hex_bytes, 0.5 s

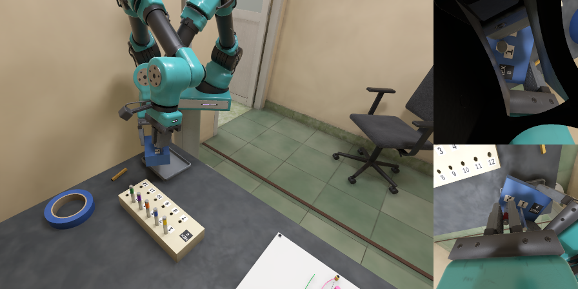R -131 391 543, -14 99 -8, -71 -4 70, 13. L -159 434 604, 13 86 -49, -97 0 -25, 70. Camera 542, 4 59 81, 100 -7 0

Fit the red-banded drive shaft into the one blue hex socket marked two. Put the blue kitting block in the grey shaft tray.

84B80D68F800800800DBB8008008008008008005CD
